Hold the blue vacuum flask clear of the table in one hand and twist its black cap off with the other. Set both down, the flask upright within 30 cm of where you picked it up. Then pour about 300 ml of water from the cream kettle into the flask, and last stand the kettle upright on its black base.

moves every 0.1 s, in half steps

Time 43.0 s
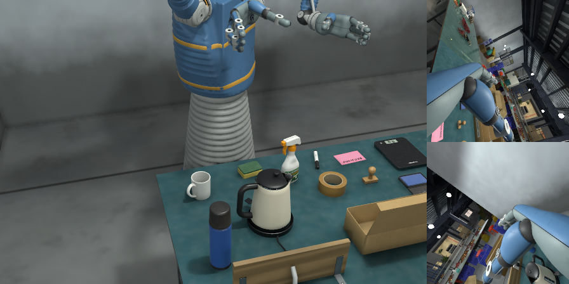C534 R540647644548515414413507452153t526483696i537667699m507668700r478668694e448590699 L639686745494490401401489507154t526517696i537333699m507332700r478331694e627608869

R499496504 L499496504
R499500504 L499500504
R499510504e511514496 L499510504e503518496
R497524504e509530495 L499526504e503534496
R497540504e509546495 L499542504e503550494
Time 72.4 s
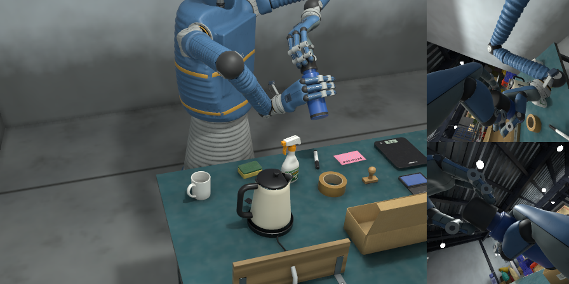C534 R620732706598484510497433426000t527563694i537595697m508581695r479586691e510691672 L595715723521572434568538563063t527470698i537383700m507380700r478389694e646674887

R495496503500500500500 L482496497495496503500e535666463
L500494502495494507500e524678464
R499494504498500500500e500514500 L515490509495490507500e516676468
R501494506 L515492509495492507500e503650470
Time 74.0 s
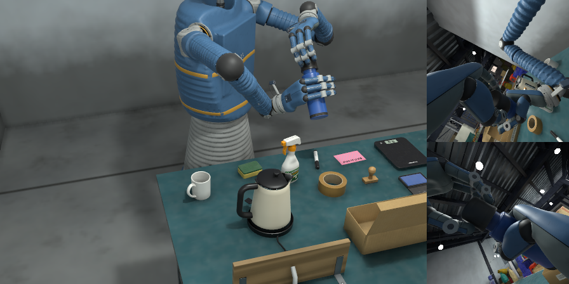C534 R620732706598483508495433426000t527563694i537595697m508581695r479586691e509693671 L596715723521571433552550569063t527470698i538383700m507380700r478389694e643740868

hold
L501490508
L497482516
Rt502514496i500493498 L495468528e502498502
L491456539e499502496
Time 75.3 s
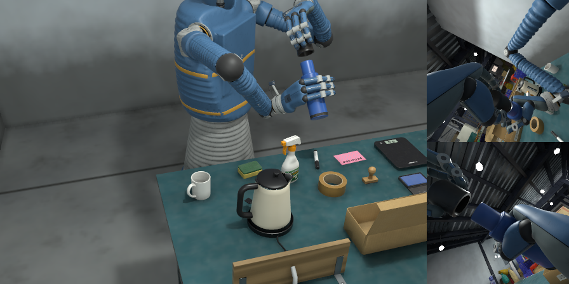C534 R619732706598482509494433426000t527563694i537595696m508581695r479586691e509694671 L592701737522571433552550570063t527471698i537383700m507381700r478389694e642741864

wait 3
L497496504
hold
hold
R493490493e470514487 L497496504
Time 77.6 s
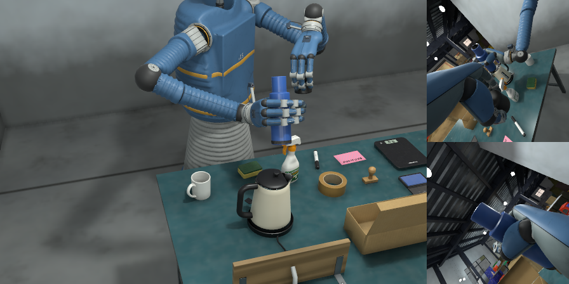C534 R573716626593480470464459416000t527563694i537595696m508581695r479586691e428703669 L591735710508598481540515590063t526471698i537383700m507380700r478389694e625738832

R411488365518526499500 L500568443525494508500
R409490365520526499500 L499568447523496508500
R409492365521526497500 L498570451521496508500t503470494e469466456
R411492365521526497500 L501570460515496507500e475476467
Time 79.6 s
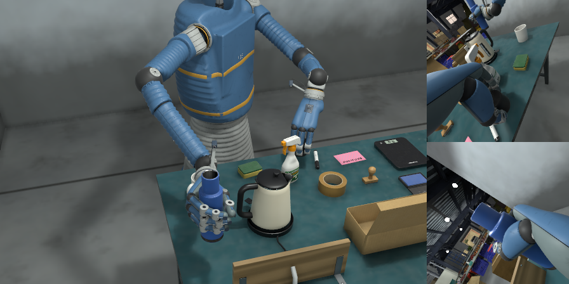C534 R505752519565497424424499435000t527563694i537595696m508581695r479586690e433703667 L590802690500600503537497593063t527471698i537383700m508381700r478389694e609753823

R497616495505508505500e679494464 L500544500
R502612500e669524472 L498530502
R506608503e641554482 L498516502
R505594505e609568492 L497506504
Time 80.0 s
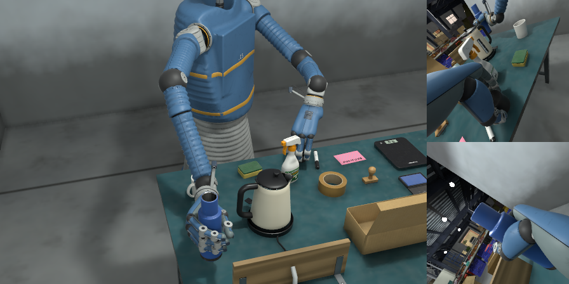C534 R504773518564498423423499436000t527563694i537595696m508581695r479586690e457705662 L590809690500600503537497593063t527471698i537383700m508381700r478389694e608756823

R503578507e578570497
R503552507
R503530507
R503512505
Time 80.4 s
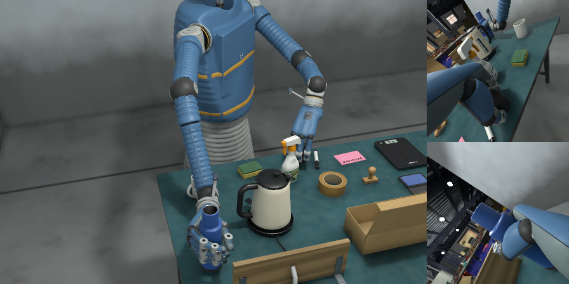C534 R505785518563498422422499437000t527563694i537595696m508581695r479586690e465713662 L590810690500600503536497593063t527471698i537383700m508381700r478389694e608757824

hold
hold
R499494506504500503500
R499492506
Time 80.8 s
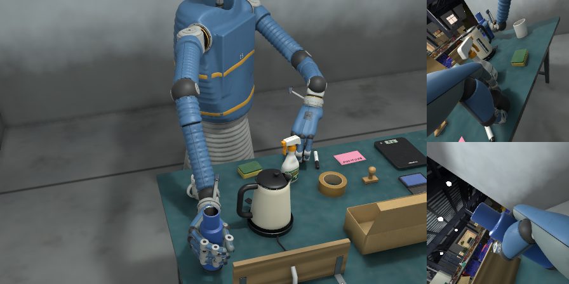C534 R505786518563500422422499437000t527563694i537595696m508581695r479586690e466713662 L590810690500600503536497593063t527471698i537383700m508381700r478389694e608756824

hold
hold
hold
R499496504502500500500
R499500504
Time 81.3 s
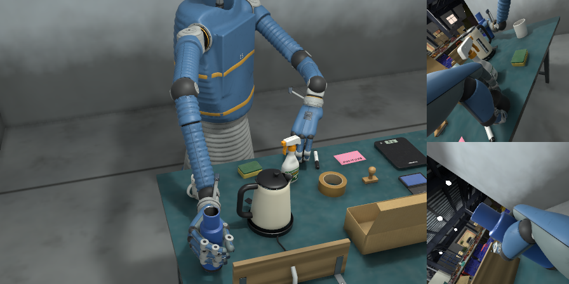C534 R505786518563500422422499437000t527563694i537595696m508581695r479586690e466713662 L590810690500600503536497593063t527471698i537383700m508381700r478389694e608756823

R499504504
R497506504
R497508506
R499492506
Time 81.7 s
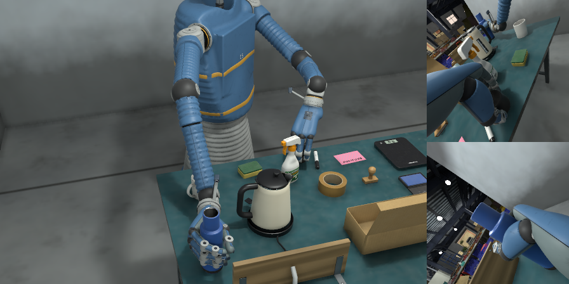C534 R505788518563500422422500437000t528563694i537595696m508581695r479586690e466714662 L590810690500600503536497593063t527471698i537383700m508381700r478389694e608756823

hold
hold
hold
hold
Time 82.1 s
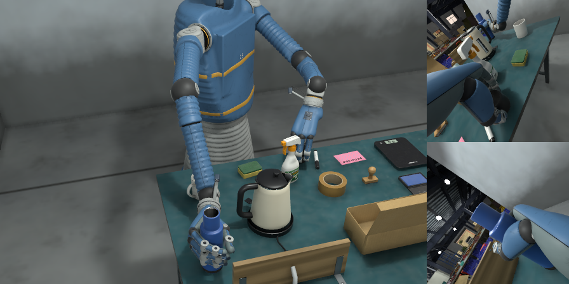C534 R505787518563501422422500437000t527563694i537595696m508581695r479586690e466713662 L590810690500600503536497593063t527471698i537383700m508381700r478389694e608756823

hold
R497492504498500500500t500510497i500495499r500499500
Rt500503499i500498500r500499500 L499500504
Rt500499500i500501500m500501500r500501500 L499506504
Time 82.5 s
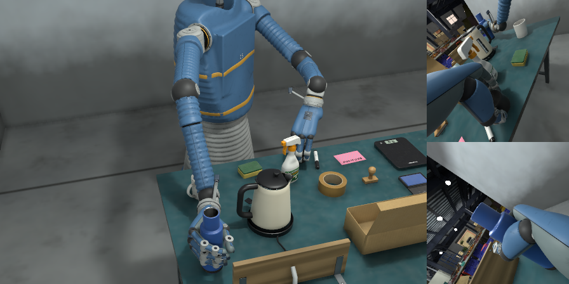C534 R505787518563500422422500437001t527561694i537595697m508581695r479586690e466714662 L590810690500600503536497593063t527471698i537383700m508381700r478389694e608756823

Rt500498500i500502500m500503500r500502500 L499510504
Rt500498500i500503500m500504500r500504500 L497512504
Rt500498500i500504500m500505500r500505500 L497510504
Rt500484502i500517502m500516501r500516501 L497510504
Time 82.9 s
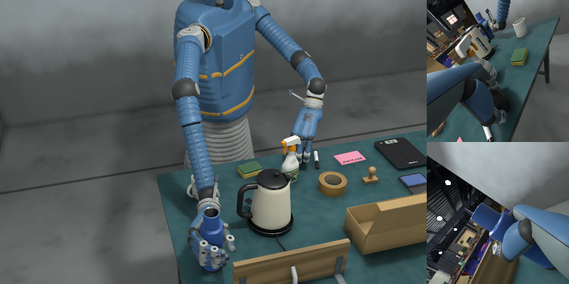C534 R505787518563500422422500437010t527557695i537600697m508586695r479591690e466714662 L590812690500600503536498593063t527471698i537383700m508381699r478389694e608757824

R499494506t499469503i500530502m500523503r500526502 L499496504
Rt499462502i500534502m500529503r499530503
Rt500468501i500532500m500529503r499531502
R499492504t500475500i500524500m499533502r500522502
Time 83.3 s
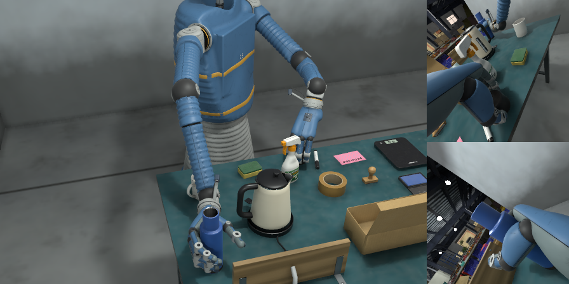C534 R505788518563500422422500437088t526517698i537641699m508621699r478628694e467714662 L590812690500600503536498593063t527471698i537383699m508381699r478389694e608757824

Rt500484500i500515500r500521500
Ri500505501m500519500r500514500
Ri500498500
Ri500495500
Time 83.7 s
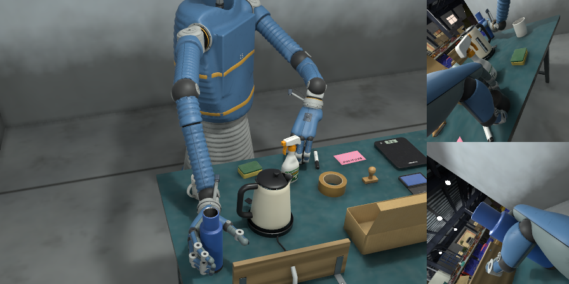C534 R505787518563500422422500437116t526504697i537648700m507644700r478645694e466714662 L590812690500600503536497593063t527471698i537383699m508381699r478389694e608757824

Ri500496500m500502500 Lt502479497i498514498m501509498
Lt500494499i499504499m500503499
Lt500501500i500499500m500499500r500499500
Lt500502500i500498500m500498500r500497500
Lt500503500i500496500m500496500r500496500
Lt500503500i500495500m500496500r500494500
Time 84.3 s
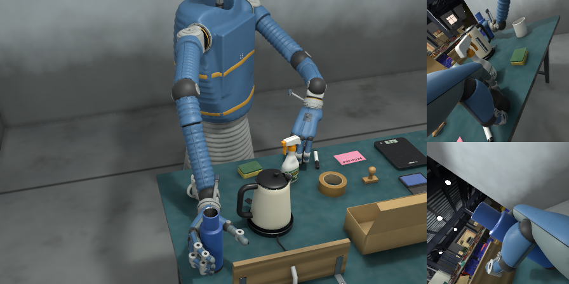C534 R505787518563500422422500437115t526504697i537646700m507645700r478646694e466714662 L590812690500600503536497593069t527474698i537381700m507379700r478386694e608757824

Lt500511500i500486500m500488500r500483500
Lt500512500i500486500m500488500r500482500
Lt499509500r500483500
Lm500496500r500492500
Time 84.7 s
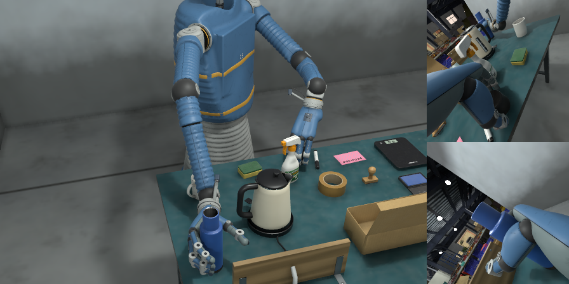C534 R505787518563500422422500437115t526504697i537646700m507645700r478646694e466714662 L590812690500600503536497593094t527486698i537366700m507366700r478367694e608757824

hold
Lt500499500
Lt500499500
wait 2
R489486514 L499486504
R481478527 L501474506
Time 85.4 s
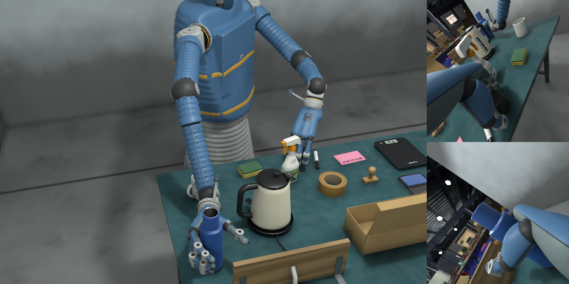C534 R505787519563500422422500437115t526504697i537646700m507645700r478646694e466714662 L590812690500600503536497593095t526486698i537365700m507365700r478364694e608757824

R464466543 L501450508
R454456555 L500432510
R449450560e399470511 L502418513
R449448560e371492521 L503414517498500500500
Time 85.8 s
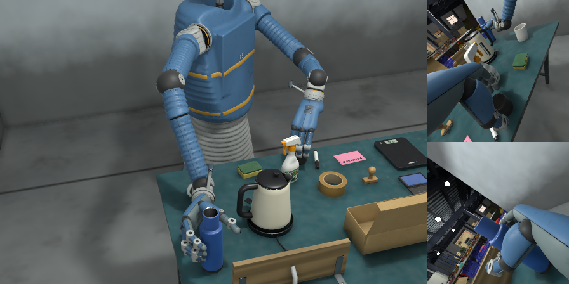C534 R498782528561502421421500439115t526504697i537646700m507645700r478646694e452705663 L590801691500600502536498593095t526486698i537365700m507365700r478364694e610754824

R452448557e353520532 L505416521
R454450553e349542543 L505426527496500499500
R454450553 L508432534494500499500
R457452551e368572561 L512436539492500499500
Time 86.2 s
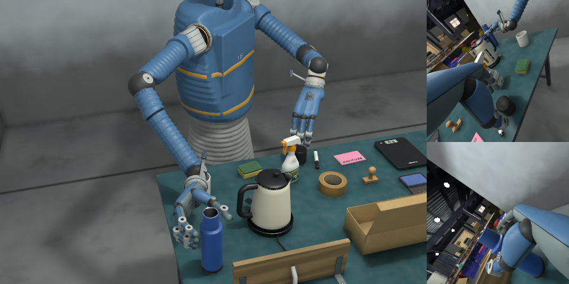C534 R491774536561503421421500439115t526504697i537646700m507645700r478646694e422711671 L592788696501600499536501593095t526486698i537365700m507365700r478364694e615751827

R454450557e379572569 L514432551488500498500
R451448561e399554566 L517428566486502498500
R446446564e414534562 L520424583482502497500
R453448559 L525416602476502496500
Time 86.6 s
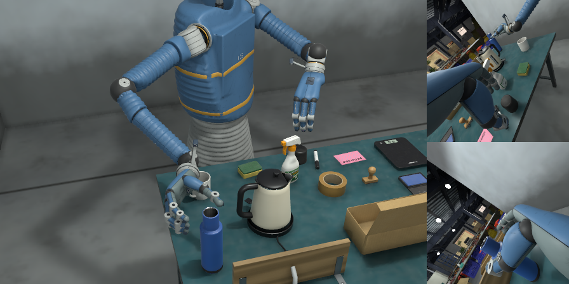C534 R483766546562502421421500438115t526504697i537646700m507645700r478646694e400724685 L595776706504599488536510593095t526486698i537365700m507365700r478364694e623753838

R461456548 L530408619473502493500e551530608
R475470530 L534402632471502493500
L536400636471502493500
R495492505 L536400636470502495500
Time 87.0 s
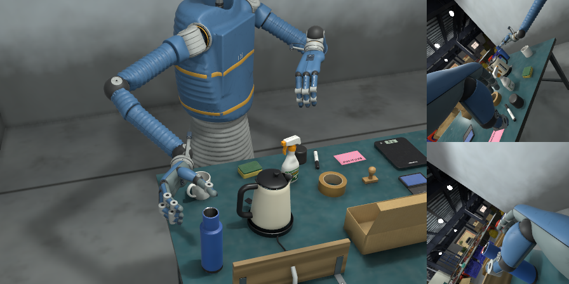C534 R479762551563501422422500437115t526504697i537646700m507645700r478646694e392726692 L601759727509594467537527589095t526486698i537365700m507365700r478364694e633759861

L534402634470502495500e530518623
L534402636470502495500e522516623
R497494504 L534402634471502493500e516512620
L531410625473502493500e511504613
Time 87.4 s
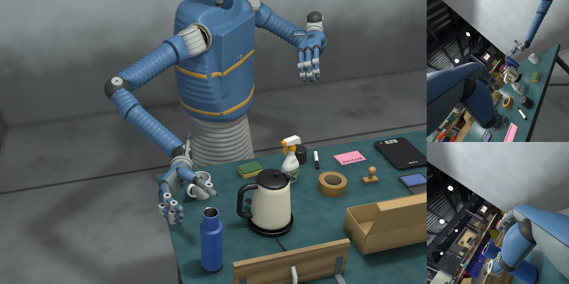C534 R479762551563500422422499437115t526504697i537646700m507645700r478646694e392726692 L607741748513585448539544581095t526486698i537365700m507365700r478364694e637764885

R497496504 L528420608477500494500
L521442581485500495500e512482585
L515460553490500498500e518462570
L509480528
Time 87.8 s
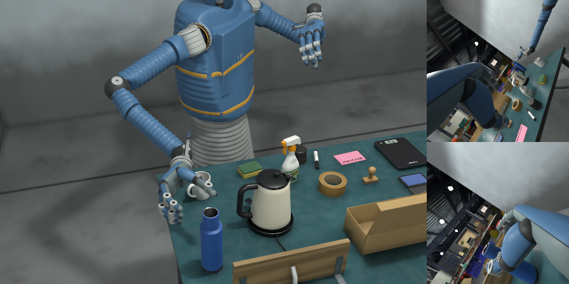C534 R479762551563500422422499437115t526504697i537646700m507645700r478646694e392726692 L610731761515578439541551576095t526486698i537365700m507365700r478364694e638763904

hold
hold
L499496504
hold
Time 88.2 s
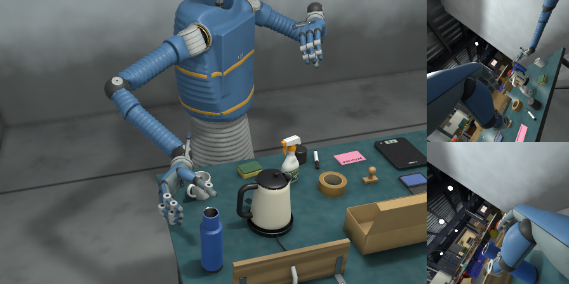C534 R479762551563500422422499437115t526504697i537646700m507645700r478646694e392726692 L611731762515578439541551576095t526486698i537365700m507365700r478364694e639760906

R499494504
hold
L499498504
L501498504
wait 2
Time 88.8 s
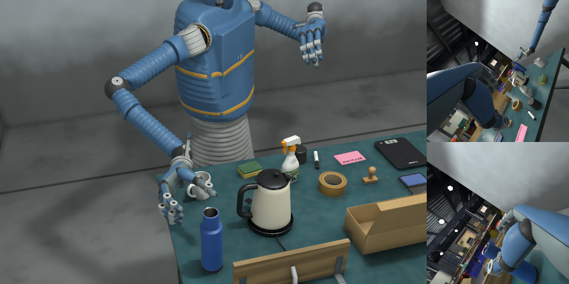C534 R479762551563500422422499437115t526504697i537646700m507645700r478646694e392726692 L611731762515578440541551576095t526486698i537365700m507365700r478364694e639760907

hold
Rt501500501
Rt526514503i501514497m500506501r500502500
Rt572552492i504540488m500523500r499516499
Rt589593465i506556477m500563490r497540493
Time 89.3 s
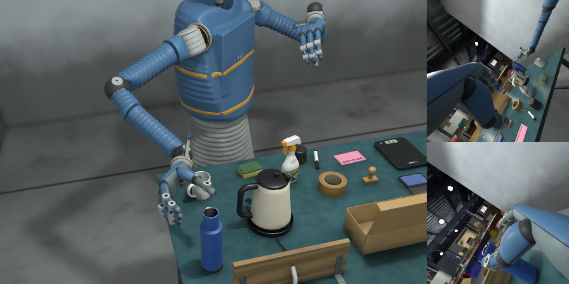C534 R479762551563500422422500437112t557519700i538662697m507654701r478650694e392726692 L611731762515578440541551576095t526486698i537365700m507365700r478364694e639760907

Rt560619436i508563463m500577475r493570473
Rt500612429i506537475m501561472r493560471
Rt476572451i503519484m501531479r496533479
Rt479531478i502509490m500514488r498515486
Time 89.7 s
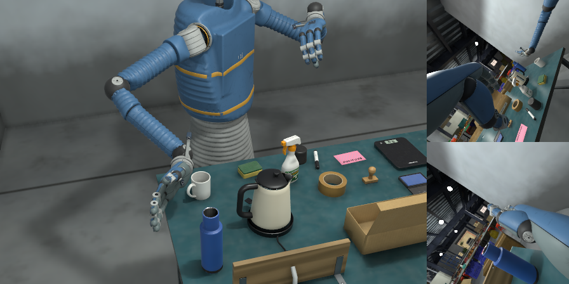C534 R479762551562500422422500438046t607655624i546721663m508733674r471721666e392726692 L611731762515578440541551576095t526486698i537365700m507365700r478364694e639760907

Rt489509495i500494503m500502499r499506493 L500498502
Rt499499502i497458519m500471516r501489507
Rt505494506i495427516m501429521r504448523
Rt502494506i496421499m501414506r505422514
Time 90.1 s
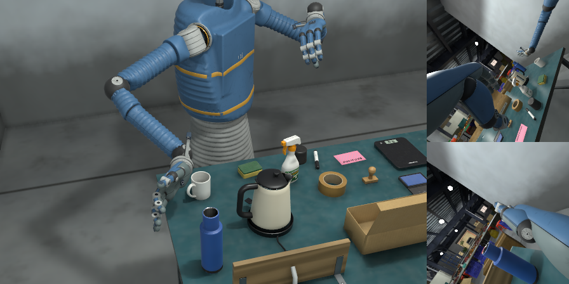C534 R479762551563500422422499437006t599661622i543681679m508704688r472707673e392726692 L611731762515578440541551576095t526486698i537365700m507365700r478364694e639760907

Rt504494505m500434490r504425497
Rt503496503i499479493m500467489r502454490
Rt506495502i500494497m500488494
Rt504497501r501491497
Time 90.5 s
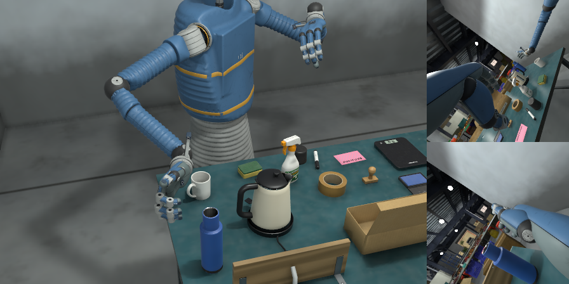C534 R479762551563500422422499437000t604654627i541631668m508637678r476631672e392726692 L611731762515578440541551576095t526486698i537365700m507365700r478364694e639760907

Rm500498499
R499494504
R501494506500498498500
R505494509500496498500
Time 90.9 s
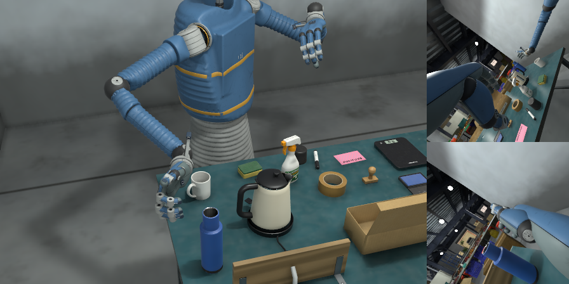C534 R479762551563500422422500437000t606653627i541630667m509635677r477626669e392726692 L611731762515578440541551576095t526486698i537365700m507365700r478364694e639760907

R506492511500494498500
R510490514500494498500e503486494
R513488516502492498500e501484496
R517488519502490498500e501476494
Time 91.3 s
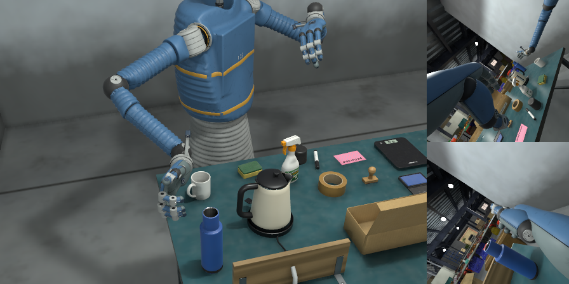C534 R481761553566500425425501434000t606653627i541630667m508635677r477626669e391725693 L611731762515578440541551576095t526486698i537365700m507365700r478364694e639760907

R521488522502488498500e498478498
R522486524503486496500e496476499
R526484527503484496500e496474499
R527484531503482496500e493476503
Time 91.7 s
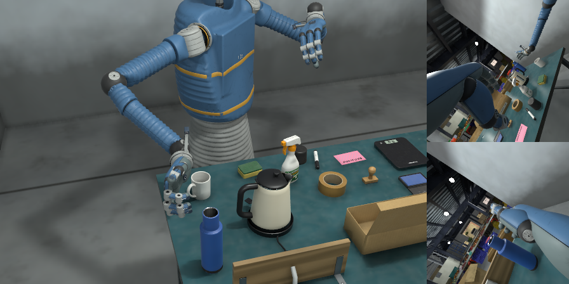C534 R486760557572500431431504428000t606653627i541630667m508635677r477626669e389722694 L611731762514578440541551576095t526486698i537365700m507365700r478364694e639760907

R531482534505482497500e493474503
R532482536505482497500e493470503
R536482539504480499500e498466498
R540482541504480499500e498464498
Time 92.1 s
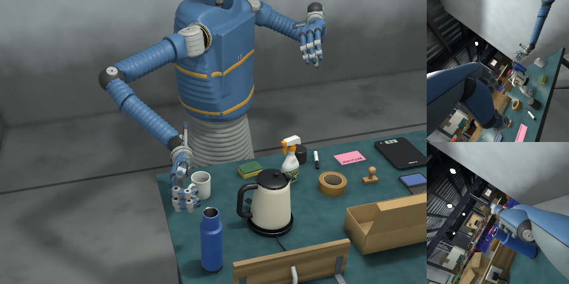C534 R492757563579501439439507421000t606653627i541630667m508635677r477626669e387717696 L611731762514578440541551576095t526486698i537365700m507365700r478364694e639760907

R540482541504480499500e496466501
R541482544506480499500e498468500
R541482544506480499500e498468500
R541484546506480499500e500466498 Le500500490
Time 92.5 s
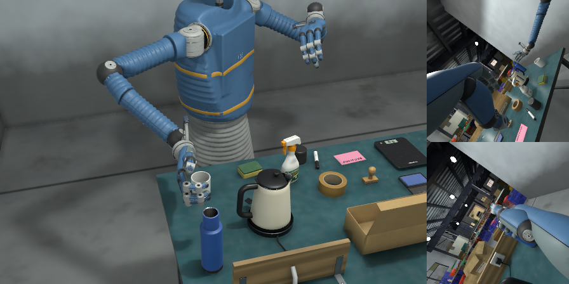C534 R500755571586503449449511415000t606653627i541630667m508635677r477626669e385711697 L611731762515578440541551576095t526486698i537365700m507365700r478364694e639760907

R539486545506480501500e502468498
R537488545506480501500e502470498 Le501500494
R536486541506482501500e505472497
R532490540504484501500e505476497
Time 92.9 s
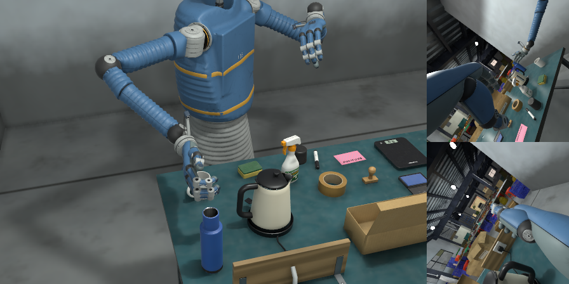C534 R507754578591505459458514410000t606653627i541630667m508635677r477626669e385705698 L611731762515578440541551576095t526486698i537365700m507365700r478364694e639760907

R530490536504486501500e507478493
R525492533504488501500e505482497
R522492528504490501500e510484491
R518496523504492503500
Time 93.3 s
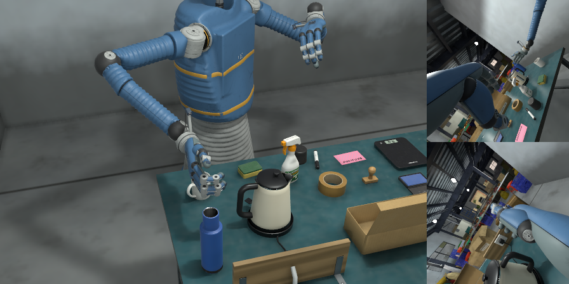C534 R511754584593507465464517408000t606653627i541630667m508635677r477626669e385701698 L611731762514578440541551576095t526486698i537365700m507365700r478364694e639760907

R513494518502494502500
R508492512
R503496507500498500500
R499494504
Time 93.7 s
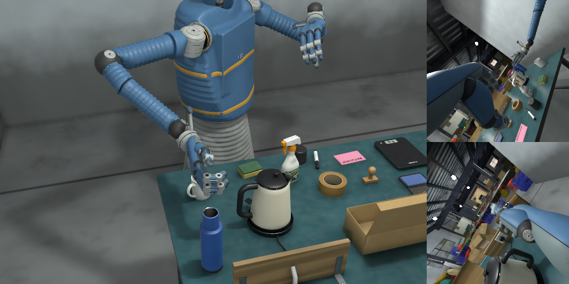C534 R513754585594508467466517408000t606653627i541630667m508635677r477626669e385700698 L611731762515578440541551576095t526486698i537365700m507365700r478364694e639760907

hold
hold
R508512499
R519530495
R536558490
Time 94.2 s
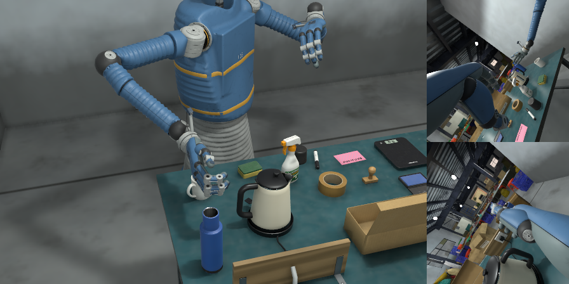C534 R514756585594508467466517407000t606653627i541630667m508635677r477626669e386701697 L611731762515578440541551576095t526486698i537365700m507365700r478364694e639760907

R547576486
R557584485500500500500
R559584488500500500500
R561576490
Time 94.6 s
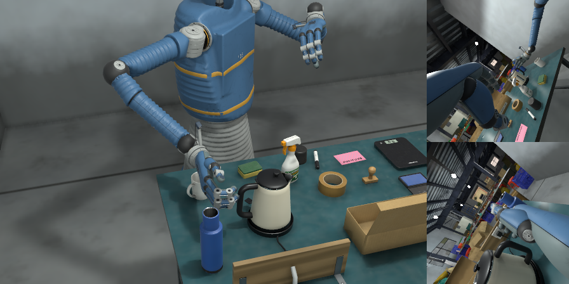C534 R523770582595507468467517407000t606653627i541630667m508635677r477626669e396707687 L611731762515578440541551576095t526486698i537365700m507365700r478364694e639760907

R560570492
R556560493
R552550495
R543538495
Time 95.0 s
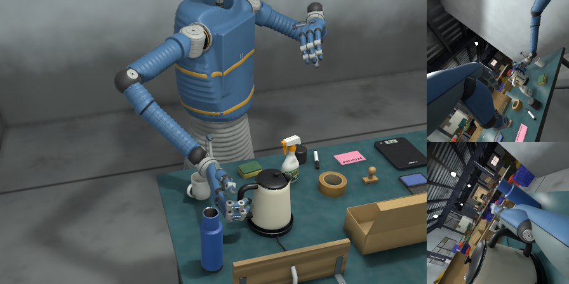C534 R533782580595507468468517407000t606653627i541630667m508635677r477626669e408712678 L611731762515578440541551576095t526486698i537365700m507365700r478364694e639760907

R539528497
R531518499
R522510500
R512504500
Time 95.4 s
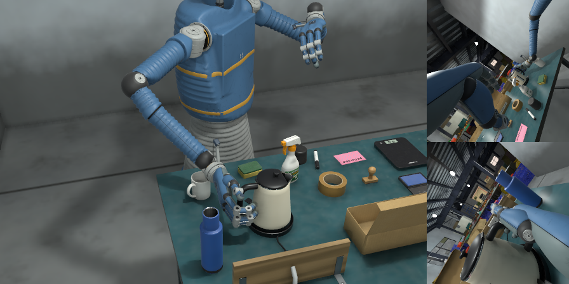C534 R539786579594507468467517407000t606653627i541630667m508635677r477626669e415714675 L611731762515578440541551576095t526486698i537365700m507365700r478364694e639760907

hold
hold
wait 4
R502496502
hold
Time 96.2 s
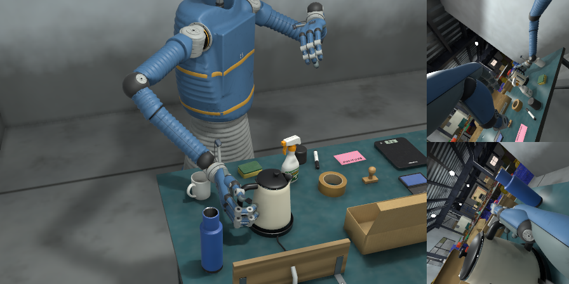C534 R540787579594508468467517407000t606653627i541630667m508635677r477626669e416714674 L611731762515578440541551576095t526486698i537365700m507365700r478364694e639760907

hold
hold
Ri499482491m500480490r501481490
Ri499479489m500477488r501478488
